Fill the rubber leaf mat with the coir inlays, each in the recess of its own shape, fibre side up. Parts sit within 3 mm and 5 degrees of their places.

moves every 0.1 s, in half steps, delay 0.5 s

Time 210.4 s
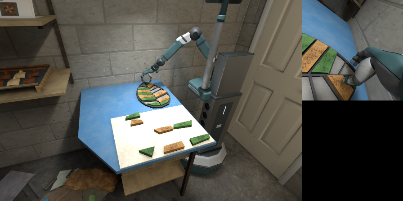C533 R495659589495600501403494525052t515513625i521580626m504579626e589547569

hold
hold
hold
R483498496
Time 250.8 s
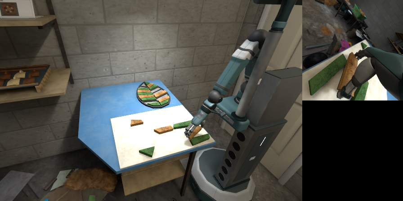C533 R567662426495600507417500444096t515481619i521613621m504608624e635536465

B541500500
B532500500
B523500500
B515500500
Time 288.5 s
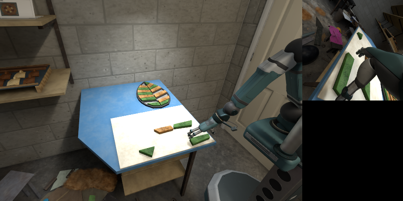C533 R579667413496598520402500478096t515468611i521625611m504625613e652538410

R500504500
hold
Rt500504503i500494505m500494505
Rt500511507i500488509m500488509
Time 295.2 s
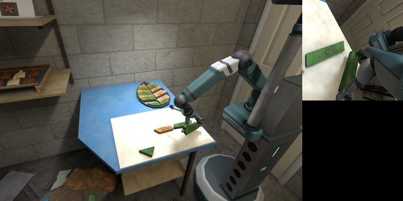C533 R563662432505597477584508553096t515475616i521617617m505616619e610557443

B576500500
B576500500
Rt500502500i499494502m500496501 B575500500
B573500500
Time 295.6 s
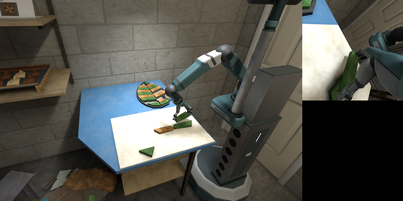C533 R553662461505597477584508553096t515475616i521617617m505616619e600557473

B572500500
B570500501
B567500501
B563500500
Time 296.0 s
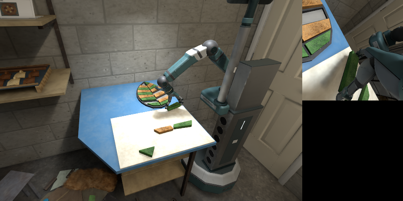C533 R543662491505597477584508553096t515475615i521617617m504616619e590557503

B558500500
B554500500
B550500500
B545500500
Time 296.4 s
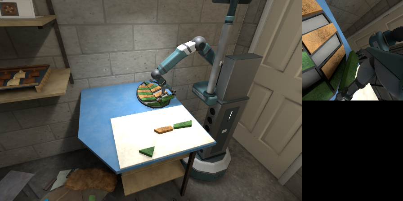C533 R533662519505597477584508553096t516476615i521617617m504616619e580557531

B540500500
Rt498501501i501494503 B534500500
B528500500
B521500500
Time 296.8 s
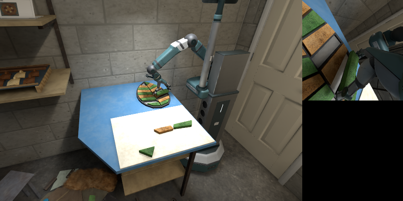C533 R526662541505597477584508553096t516476615i521617617m504616619e573557552

B515500500
B508500500
hold
hold
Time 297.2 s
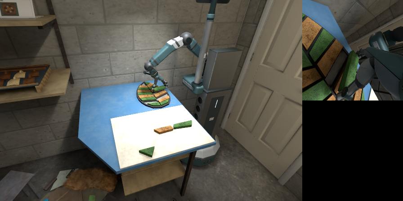C533 R521662555505597477584508553096t516476616i522618617m504616619e568557567

R503508499
R503516502501502498500
R505518503
R503516502503502499500
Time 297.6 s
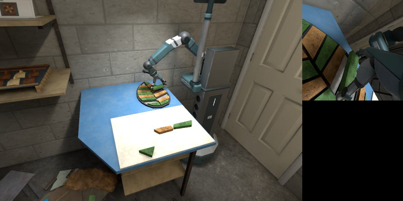C533 R520662559505597477584508553096t515476616i522617617m505616619e567557570

R504510501
hold
R500500500500500500500
Rt500501500i499494503m499496502
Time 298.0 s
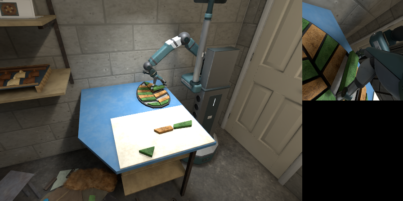C533 R520664559505597478585507553096t515476616i522617617m505616619e566558570

hold
R502498501
hold
hold
hold
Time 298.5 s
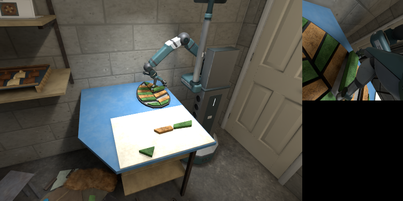C533 R521665559505598479585507552096t515476616i522618617m505616619e565559570

hold
R498510499501500498500
R497520498499498497500
R497524498499498497500
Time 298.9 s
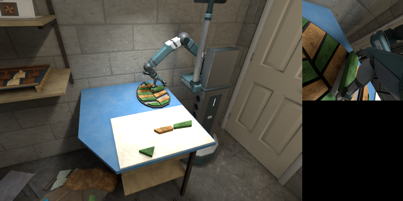C533 R521665559505598479585507552096t516476616i521618617m504616620e565559570

R498520499
R502512501
R502506504t499502501i500495502m500497500
Rt499500500i500498501m500499500
Rt500499499i500501499m500501499
Rt497496498i500503498m500503498
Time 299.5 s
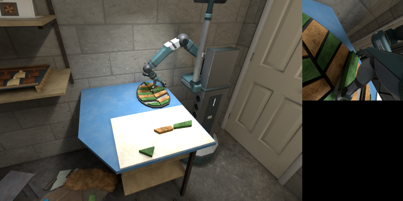C533 R520669559507597479585506553096t516476616i521618617m504616620e563562569

Rt498495497i500504497m500504497
Rt500496498
Rt502500499m500503497
Rt501501500
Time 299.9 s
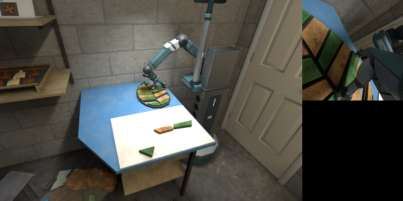C533 R520671559507597478585506552096t516475616i521619617m504617619e563562570

R500496500i500499500m500501499
R500484500
R500470500
R500464500
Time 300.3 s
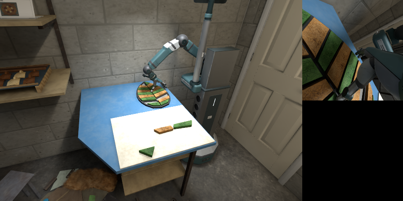C533 R520670559507597478585506552096t515470613i521623614m504621616e563562570

R502468501
R502482501
hold
R500500500
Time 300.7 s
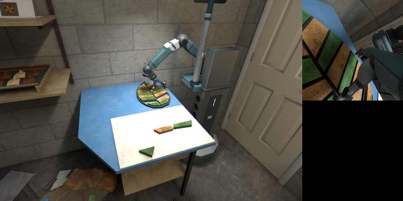C533 R520668559507597478585506552096t514472614i521622614m504623615e564561570

hold
hold
B491500500
B475500499
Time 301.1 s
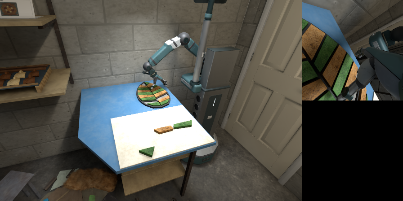C533 R521663559507597478585506552096t514472614i521622614m504623615e566559570

B459500498
B451500498
B452500498
B460500498
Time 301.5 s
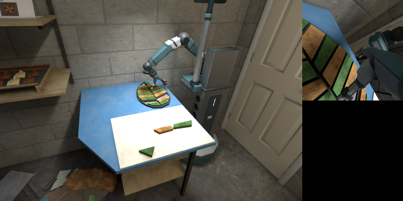C533 R520663559507597478585506552096t514472614i521622614m504623615e566559569

B475500499
B491500502
B500500511
B502500525
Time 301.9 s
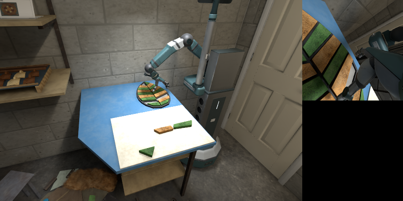C533 R526663543507597478585506552096t514472614i521622614m504623615e572559552

B501500540
R501500496 B500500552
B500500562
B500500570
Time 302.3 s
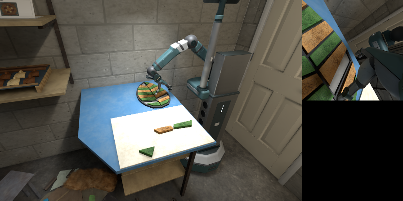C533 R529663535507597479585506552096t514472614i521622614m504623615e574559546

R501498498 B500500575
B500500577
B500500577
B500500575
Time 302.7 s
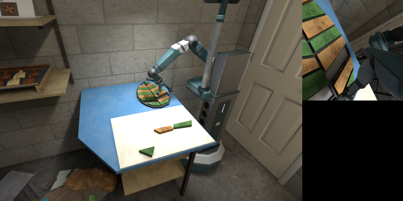C533 R531663522509597479578506562096t514472614i521622614m504623615e575559536

B500500569
R502500501 B500500561
B500500551
R499500502 B500500539
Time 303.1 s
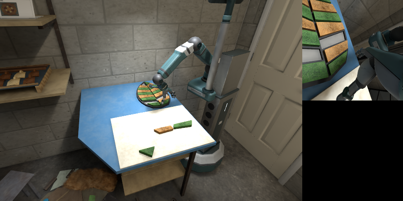C533 R539663498513597482563506578096t514472614i521622614m504623615e579559522

B500500525
R498500503 B500500511
hold
hold
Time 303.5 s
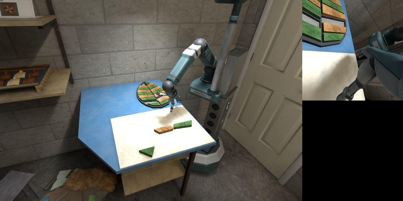C533 R551663479517597485546506588096t514472614i521622614m504623615e585559511

R499500502
hold
hold
hold
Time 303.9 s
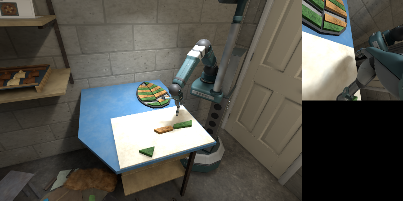C533 R555663474518597486541506591096t514472614i521622614m504623615e586559508

R491498482490486498500t502503502i500496503m500496503
R482494463476472496500t502511507i500489508m500488508
R474490446467458494500t501511507i500489508m500488508
R470488435465450495500i500488507m500488507
